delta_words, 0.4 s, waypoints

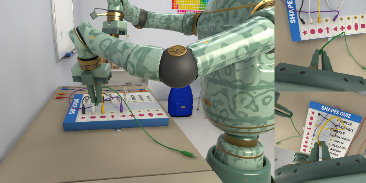R -97 93 920, -9 99 -8, -61 1 79, 10. L -133 222 726, 6 95 30, 98 0 -20, 10. Base. Camera 359, 0 26 97, 100 -1 0

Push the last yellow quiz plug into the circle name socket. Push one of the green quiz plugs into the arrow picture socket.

R left 69 down 18 away 84 tipnear 11 ccw 20 tipleft 10 close 10 L right 50 down 23 away 58 tipaway 17 ccw 17 tipright 1 close 10 B500501500
